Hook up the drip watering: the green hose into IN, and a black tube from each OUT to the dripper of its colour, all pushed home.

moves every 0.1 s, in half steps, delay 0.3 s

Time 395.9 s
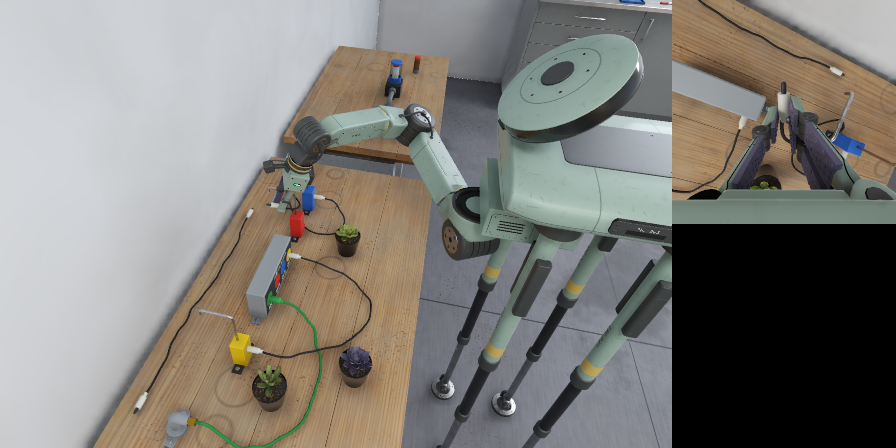C542 R471698479465593509490487599012e559661532

R555552420491520504500
R547562426493520504500e459518492
R529578444493518504500e448542493
R509590463493518504500e452546494
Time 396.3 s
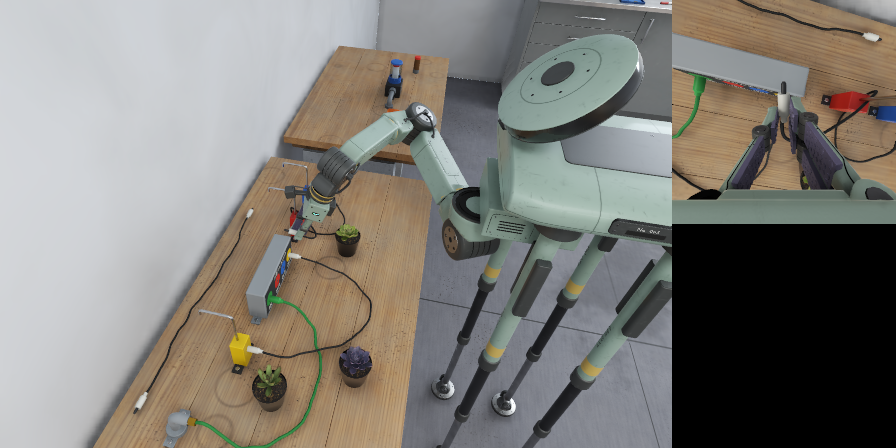C542 R485708460462592508508495600012e557660530

R489578486495514503500e468536497
R482552503498510501500
R485526508
hold
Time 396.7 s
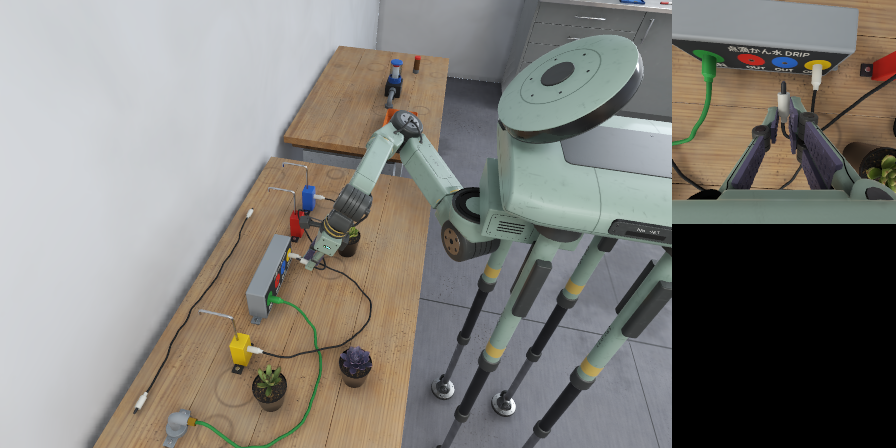C542 R488724451460591509519499598012e548668529

hold
R502500501
R500500500499500498500
R495500503494500486500
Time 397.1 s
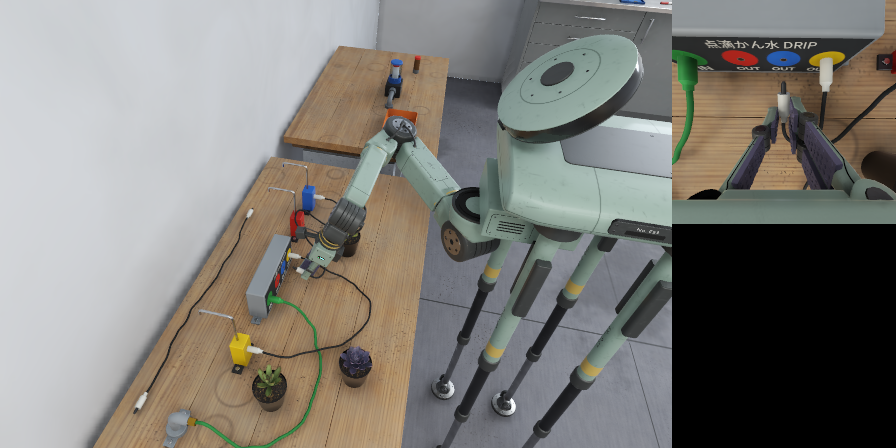C542 R486729452460591510522500597012e547669529

R489498503489500474500
R487496502485502466500
R487494502485502466500
R487492502485500466500
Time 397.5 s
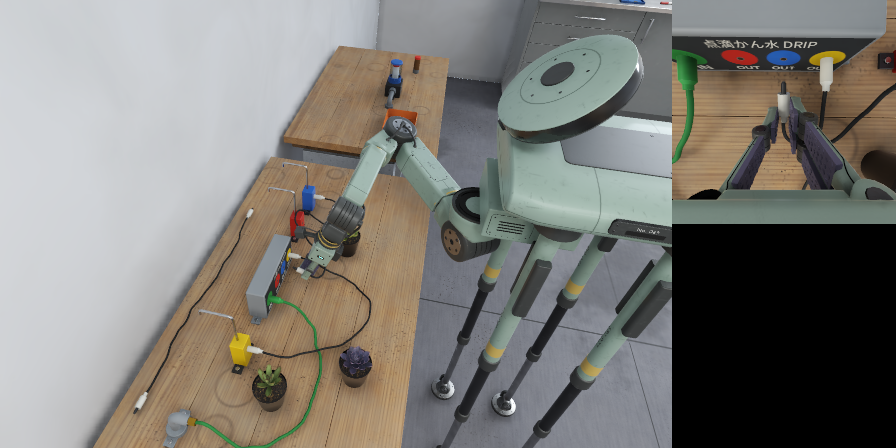C542 R485729453470595506523501597012e546671529

R484492504487500467500
R484494504494500479500
R485498502498500493500
R487500502
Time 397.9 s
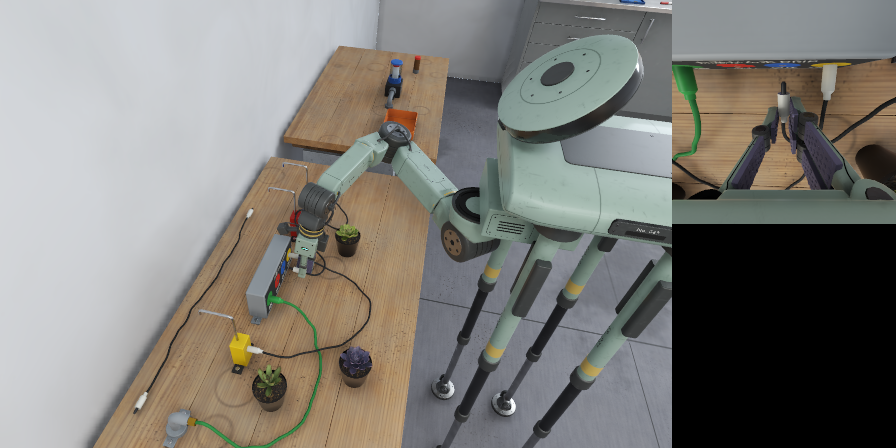C542 R482727453494600495524506597012e541674527

R486500504
R486500504
R489500503
R493500502
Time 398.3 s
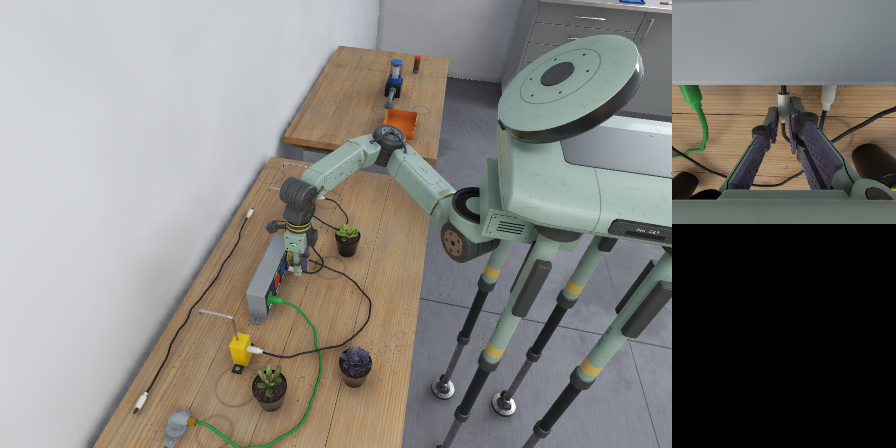C542 R479727454497600494524506597012e539675526

hold
hold
hold
R491500504
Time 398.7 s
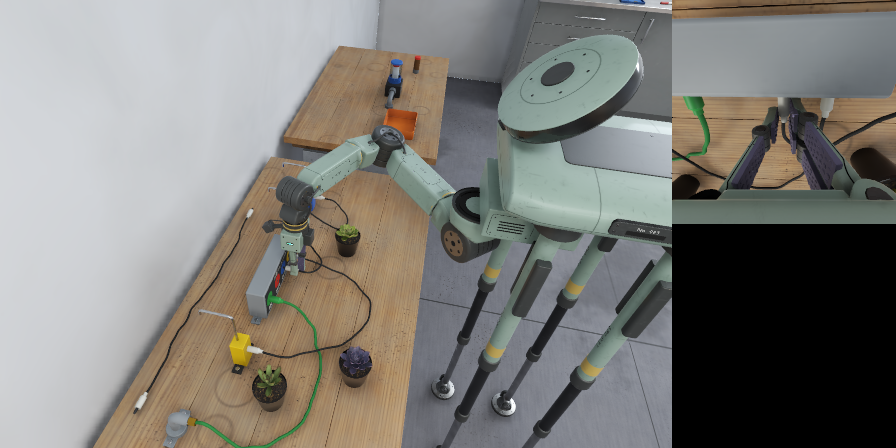C542 R477727454498600494524506597012e539675525

R482500505
R477500506
R476500505
R480500505
R482502505
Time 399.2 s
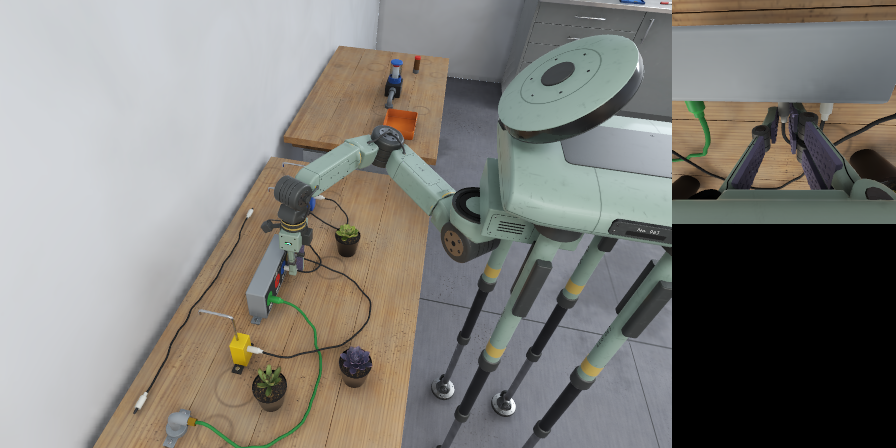C542 R476727455498600494524506597012e537675525

R486502504
R493502502
R498500501
R504500501
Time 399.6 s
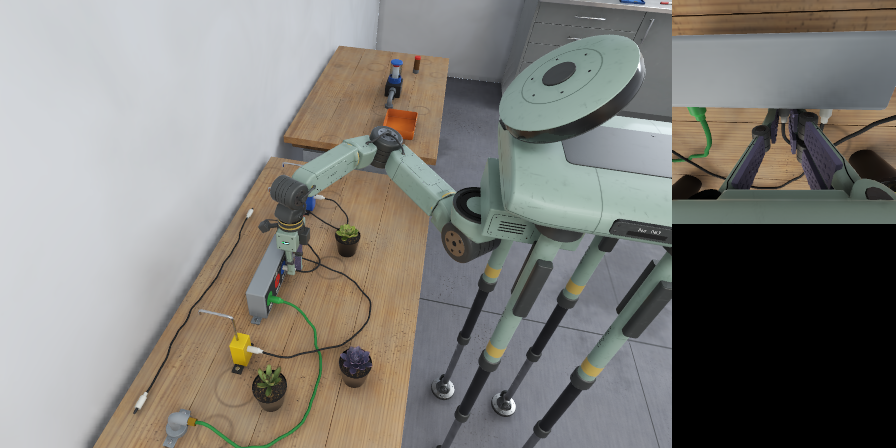C542 R476727455499600494524506597012e537675524

hold
hold
R502496501500500500516
R502490501
